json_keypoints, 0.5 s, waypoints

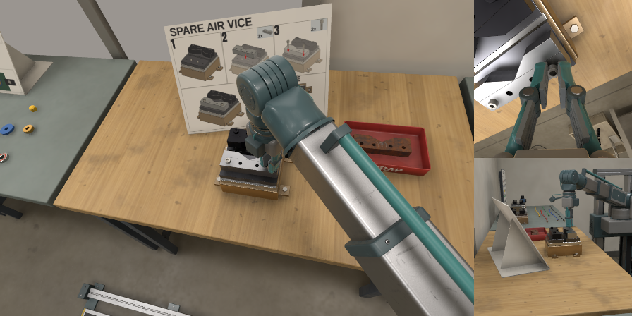R 543 -477 126, 0 0 -100, -85 52 0, 11. Base. Camera 480 -184 638, 23 -48 -84, -96 -24 -12
{"arm": {"points": [543.0, -476.8, 245.8, 556.2, -484.7, 125.8, 530.1, -468.8, 125.8]}, "base": [0.0, 0.0, 0.000]}

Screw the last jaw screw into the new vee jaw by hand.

{"arm": {"points": [541.4, -476.4, 244.8, 539.8, -486.6, 124.8, 543.8, -467.0, 124.8]}, "base": [0.1, 0.0, 0.000]}
